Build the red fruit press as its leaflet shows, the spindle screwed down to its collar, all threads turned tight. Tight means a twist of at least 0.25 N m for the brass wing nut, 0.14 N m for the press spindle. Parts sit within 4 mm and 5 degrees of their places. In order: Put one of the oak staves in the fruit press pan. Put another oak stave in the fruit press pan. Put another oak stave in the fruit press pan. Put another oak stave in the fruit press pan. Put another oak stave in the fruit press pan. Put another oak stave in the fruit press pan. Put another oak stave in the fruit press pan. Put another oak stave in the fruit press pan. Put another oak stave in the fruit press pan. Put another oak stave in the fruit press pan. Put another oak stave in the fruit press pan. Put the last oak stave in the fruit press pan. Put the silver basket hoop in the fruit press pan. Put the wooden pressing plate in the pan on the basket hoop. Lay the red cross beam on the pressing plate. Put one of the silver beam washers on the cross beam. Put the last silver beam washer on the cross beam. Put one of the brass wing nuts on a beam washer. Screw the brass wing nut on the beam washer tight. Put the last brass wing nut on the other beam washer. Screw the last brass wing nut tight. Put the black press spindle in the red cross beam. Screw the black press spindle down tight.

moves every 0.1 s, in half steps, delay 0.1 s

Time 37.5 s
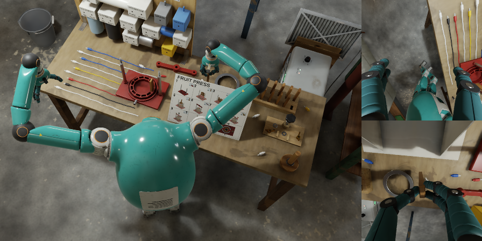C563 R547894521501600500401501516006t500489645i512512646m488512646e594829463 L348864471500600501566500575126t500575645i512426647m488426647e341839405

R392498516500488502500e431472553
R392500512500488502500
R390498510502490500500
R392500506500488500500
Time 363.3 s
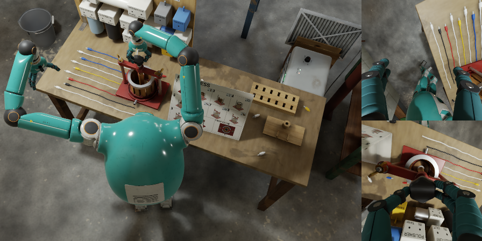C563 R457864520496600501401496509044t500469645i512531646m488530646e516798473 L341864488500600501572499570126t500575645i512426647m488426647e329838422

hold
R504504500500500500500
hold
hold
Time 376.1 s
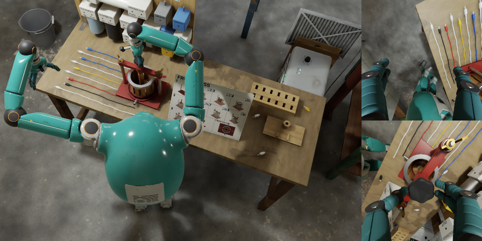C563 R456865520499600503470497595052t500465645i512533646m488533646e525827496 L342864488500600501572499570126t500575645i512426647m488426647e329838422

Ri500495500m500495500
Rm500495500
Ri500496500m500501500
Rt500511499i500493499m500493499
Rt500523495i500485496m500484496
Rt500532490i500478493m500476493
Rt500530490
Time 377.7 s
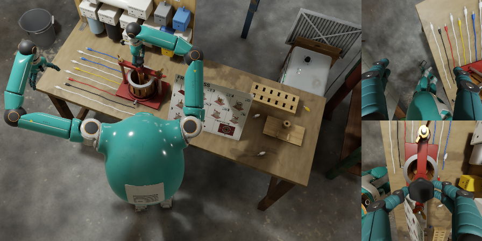C563 R456865520502600503548497588045t500467645i512528646m488529647e523823494 L342864488500600501572500570126t500575645i512426647m488426647e329838422

R500502500502614500500
R500502500500614500500
R498502500500614498500e493480487
R498502500500614498500
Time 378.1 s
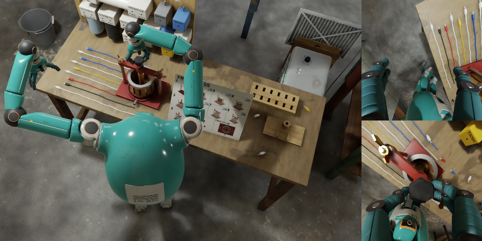C563 R456865520503600501595497531045t500467645i512528646m488529647e523821492 L342864488500600501572499570126t500575645i512426647m488426647e329838422

R498502500502614498500
R498502500502614498500
R498502500502614500500
R498502500500614500500e496478484 Le500500502
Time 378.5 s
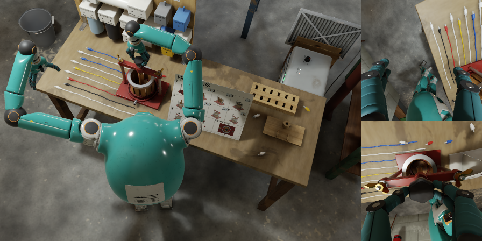C563 R457866520503600498585497448045t500467645i512528646m488529647e521817490 L342864488500600501572499570126t500575645i512426647m488426647e329838422

R498502500500614498500
R498502500500614498500
R498502500502614498500
R498504502502614498500
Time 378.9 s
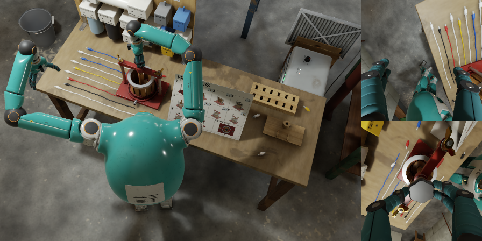C563 R457866520500600497516497401045t500467645i512528646m488529647e521812486 L342864488500600501572499570126t500575645i512426647m488426647e329838422

R498504502500614498500e494474477
R498504502500614500500
R498504502500614498500
R498504502500614498500
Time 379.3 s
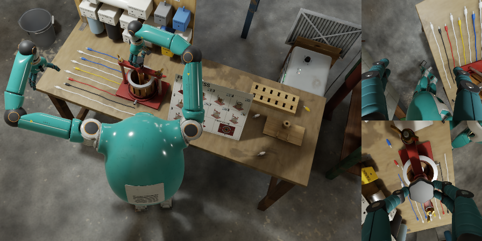C563 R456866520498600497436497424045t500467645i512528646m488529647e520806482 L342864488500600501572499570126t500575645i512426647m488426647e329838422

R500504504502616498500
R500504504502610498500
R500504504502592498500
R500504504500570498500
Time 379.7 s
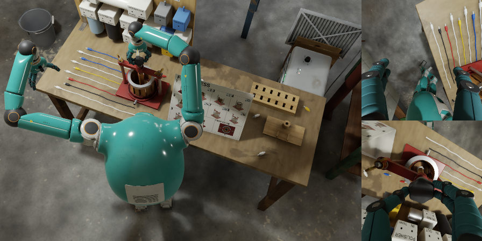C563 R456866520497600500400497496045t500467645i512528646m488529647e518801477 L342864488500600501572499570126t500575645i512426647m488426647e329838422

R502504504500538500500
R502504504500512500500
hold
hold
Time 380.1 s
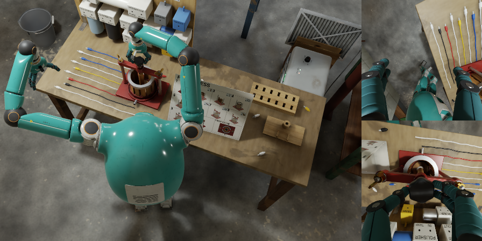C563 R456866520496600500402496521045t500466645i512528646m488529647e517799474 L342864488500600501572499570126t500575645i512426647m488426647e329838422

Rt500515496i500487497m500487497
Rt500501500i500499500m500499500
Rt500499500i500501500m500501500
Rt500498500i500503500m500503500
Rt500497500i500503500m500504500
Rt500494500i500507500m500508500
Rt500495500i500508500
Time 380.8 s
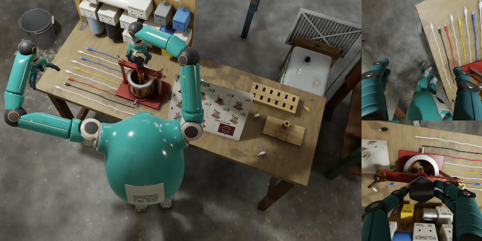C563 R456866521496600500402496521052t500463645i512532646m488533647e517800474 L342864488500600501572499570126t500575645i512426647m488426647e329838422

Rt500498500i500506500m500504500
Ri500503500
Rt500501501
R500500500500486500500i500499500
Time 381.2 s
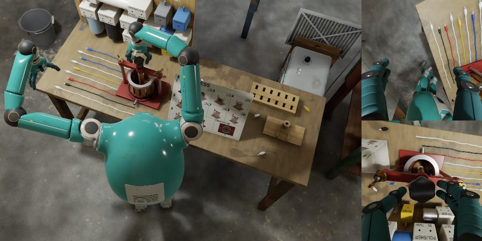C563 R456866520497600500402497520061t500460645i512538646m488538647e516799474 L342864488500600501572499570126t500575645i512426647m488426647e329838422

R500500500500460500500
R500500500500430500500
R498500500500406502500e510518521
R498500500498390502500
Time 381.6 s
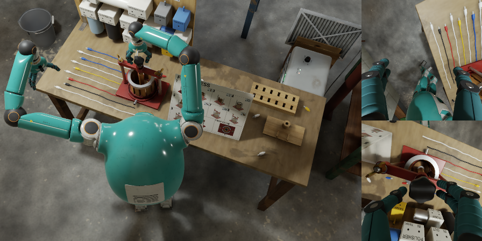C563 R456866520497600500400497491060t500461646i512538646m488538647e518801477 L342864488500600501572499570126t500575645i512426647m488426647e329838422

R500500500498386500500
R500500502500386500500
R498500500500386502500
R498500500498386502500e506524519
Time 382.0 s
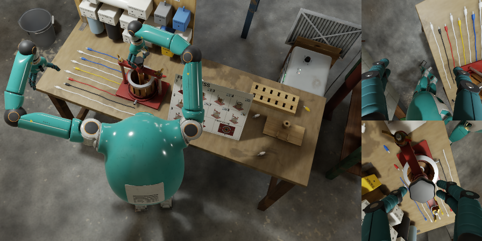C563 R456866520499600497440497420060t500461646i512538646m488538647e520807482 L342864488500600501572499570126t500575645i512426647m488426647e329838422

R500500500498384500500
R500500500500384500500
R498500500500386502500e502520516
R500500500498386502500
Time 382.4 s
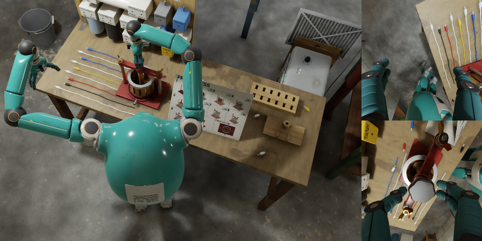C563 R456866520501600497522497403060t500461646i512538646m488538647e521812487 L342864488500600501572499570126t500575645i512426647m488426647e329838422

R500500500500386500500
R500502500500386500500e501516512
R498500498498384502500
R500500498498386502500
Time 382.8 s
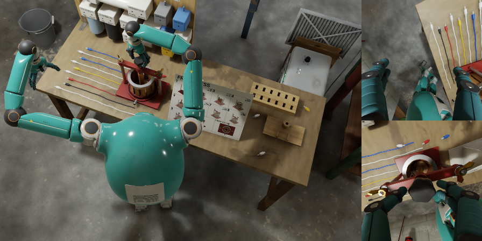C563 R456866521503600499589497454060t500461646i512538646m488538647e521816490 L342864488500600501572500570126t500575645i512426647m488426647e329838422

R500500500500386500500
R500500500500386500500e507514507
R498500500500386500500
R500500500500386502500
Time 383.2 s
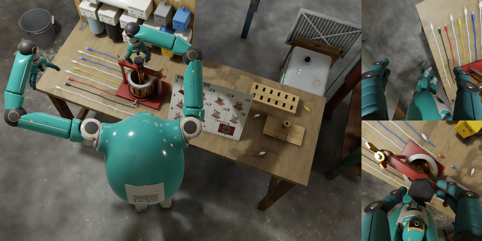C563 R456866520503600501593497537060t500461646i512538646m488538647e522821492 L342864488500600501572499570126t500575645i512426647m488426647e329838422

R500502500498384500500
R500500500498386500500e509516507
R500500500498386500500
R500498500500398500500t500503500i500498500m500498500
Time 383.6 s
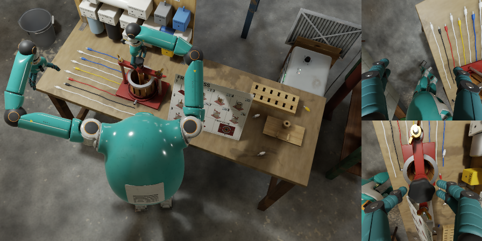C563 R456866520501600503531497595060t500461646i512538646m488538647e524825495 L342864488500600501572500570126t500575645i512426647m488426647e329838422

R500500500500418500500t500511498i500492499m500492499
R500500500500446500500t500505500i500495500m500495500
R500500500500476500500t500501500i500495500m500495500
Rt500499500i500496500m500496500
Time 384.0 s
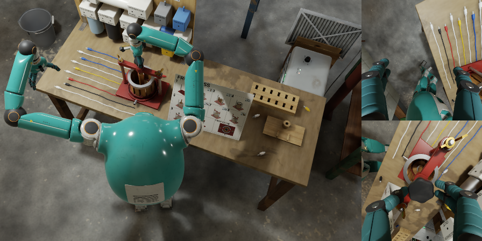C563 R456866520499600503470497595051t500465645i512533646m488533646e525828496 L342864488500600501572499570126t500575645i512426647m488426647e329838422

Ri500496500m500495500
Ri500496500m500495500
Ri500496500m500500501
Ri500496500m500501500
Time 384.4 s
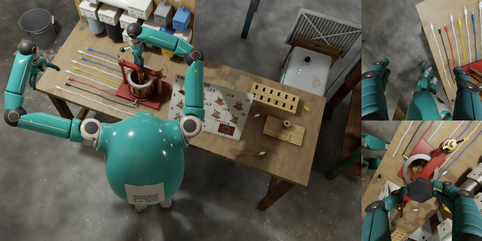C563 R456866520499600503468497595048t500464645i512528647m488529647e525828496 L342864488500600501572499570126t500575645i512426647m488426647e329838422

Rt500507499m500495499
Rt500519496i500488497m500485496
Rt500530491i500479493m500477493
Rt500531490i500477493m500477493
Rt500531489i500476492m500475492
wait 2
R502500500500526500500
R502500500500556500500
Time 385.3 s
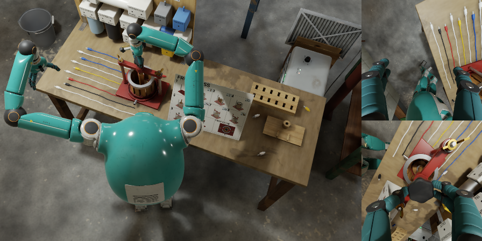C563 R456866520499600503471497596044t500466645i512527646m488528646e525828496 L342864488500600501572499570126t500575645i512426647m488426647e329838422

R500500500500584500500
R500500500500604500500e497478488
R500502500500612500500
R500502500500614500500
